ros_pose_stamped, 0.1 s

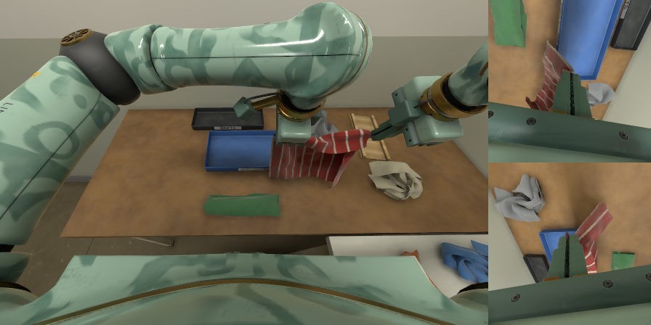R 396 -313 260, 32 1 -95, -95 -5 -32, 2. L 396 -84 261, 33 -1 -94, 94 -4 33, 2. Base. Head 0 58. Camera 140 -1 546, 53 0 -85, 0 -100 0
right_pose: {position: {x: 0.3956, y: -0.3126, z: 0.2604}, orientation: {x: -0.715, y: 0.680, z: -0.114, w: 0.113}}
right_gripper: {position: 0.0024}
left_pose: {position: {x: 0.3960, y: -0.0836, z: 0.2613}, orientation: {x: 0.712, y: 0.682, z: 0.119, w: 0.118}}
left_gripper: {position: 0.0019}
base: {forward: 0.0000, left: 0.0000, turn_left: 0.000}
head: {pan: 0.002, tilt: 1.012}

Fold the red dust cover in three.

right_pose: {position: {x: 0.4035, y: -0.2917, z: 0.2777}, orientation: {x: -0.696, y: 0.693, z: -0.132, w: 0.132}}
right_gripper: {position: 0.0000}
left_pose: {position: {x: 0.4038, y: -0.0549, z: 0.2787}, orientation: {x: 0.693, y: 0.694, z: 0.137, w: 0.136}}
left_gripper: {position: 0.0015}
base: {forward: 0.0000, left: -0.0001, turn_left: 0.000}
head: {pan: 0.003, tilt: 1.012}
